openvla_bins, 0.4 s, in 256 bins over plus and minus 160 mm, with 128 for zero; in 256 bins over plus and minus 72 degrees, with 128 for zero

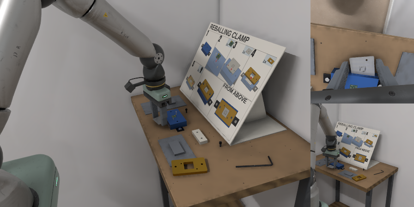R 15 50 883, 11 87 47, -48 -37 80, 52. Camera 482, -11 -87 -47

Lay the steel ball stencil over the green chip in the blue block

126 128 128 128 128 128 79
